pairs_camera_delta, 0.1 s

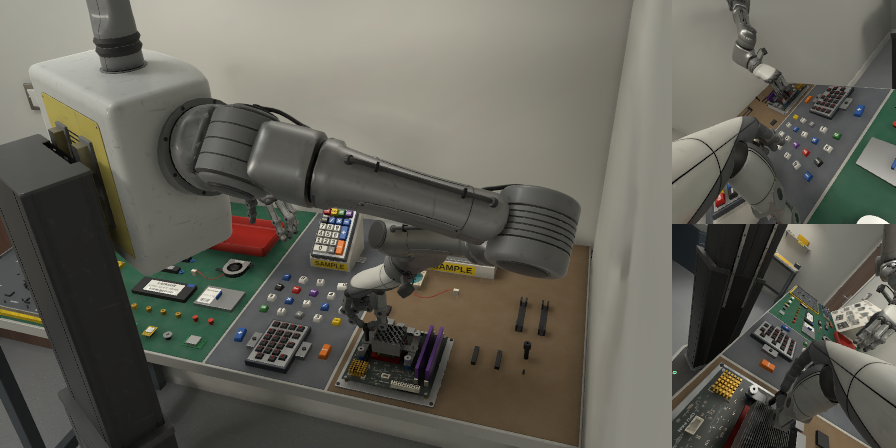R 63 203 1252, 6 86 50, -92 -15 37, 0, tips 18 41 122, 20 63 123, 7 48 68, -11 46 60. L -161 8 1483, 8 86 51, -76 -28 59, 104, tips 9 10 133, 25 -112 135, 7 -113 135, -11 -113 131. Base. Camera 880, -7 -86 -51

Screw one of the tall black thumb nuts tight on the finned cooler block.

R: position x=+0 y=+1 z=+0 rotation rx=+2.5 ry=+22.2 rz=+13.3 grip=+1 thumb thumb_x=+3 thumb_y=+32 thumb_z=-19 index index_x=+6 index_y=-31 index_z=-22 middle middle_x=+0 middle_y=+0 middle_z=+0 ring ring_x=+0 ring_y=+0 ring_z=+0 | L: position x=+0 y=+0 z=+0 rotation rx=+0.1 ry=+0.0 rz=+0.1 | base forward=+0 left=+0 turn_left=+0.0
